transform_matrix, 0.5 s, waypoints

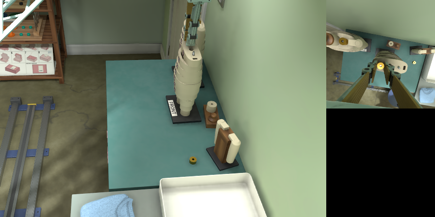R 1036 -109 329, 0 0 -100, -59 -80 0, 26. Base. Camera 86 -809 1010, 57 48 -66, 68 -73 7
matrix: 0.805 -0.593 -0.004 1.036 -0.593 -0.805 0.001 -0.109 -0.004 0.002 -1.000 0.329; gripper: 0.026
base: 0.000 0.000 0.000

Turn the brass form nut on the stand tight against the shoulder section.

matrix: 0.097 -0.995 -0.001 1.036 -0.995 -0.097 0.000 -0.109 0.000 0.001 -1.000 0.329; gripper: 0.013
